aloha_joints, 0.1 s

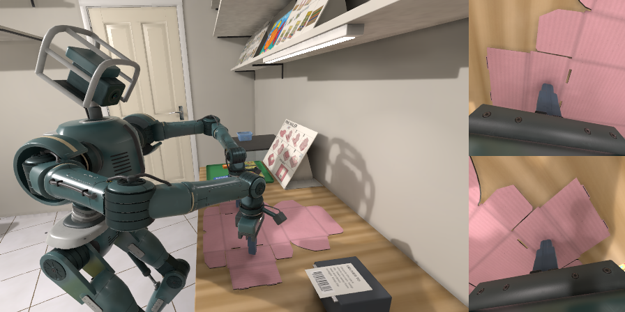R joints 88 26 -100 75 -88 79 -119, 544 -134 27, -1 1 -100, -21 -98 -1, 0. L joints 91 34 -104 97 -90 77 -106, 469 140 22, -1 0 -100, 21 -98 0, 0. Torso joints 327. Base. Camera 591 -708 500, -14 94 -30, 99 14 -5
[1.590, 0.599, -1.822, 1.687, -1.579, 1.336, -1.847, 0.00, 1.545, 0.453, -1.747, 1.312, -1.531, 1.378, -2.074, 0.00, 0.327, 0.000, 0.000, 0.000]

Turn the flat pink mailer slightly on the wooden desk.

[1.562, 0.593, -1.833, 1.671, -1.602, 1.310, -1.851, 0.00, 1.518, 0.446, -1.754, 1.296, -1.547, 1.352, -2.079, 0.00, 0.327, 0.000, 0.000, 0.000]
